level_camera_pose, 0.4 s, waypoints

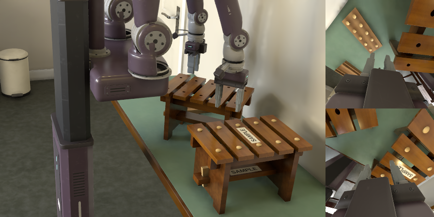R 239 590 1325, 0 100 1, 91 0 -42, 56. L 157 632 1767, -1 100 -1, -47 -1 -88, 30. Base. Camera 842, 2 42 91, 100 -5 0
R560647581500600501591500458056 L539658692499600499453499412030 B500500500

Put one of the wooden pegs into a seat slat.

R560647581499600501591501458056 L535676698499600500501500400030
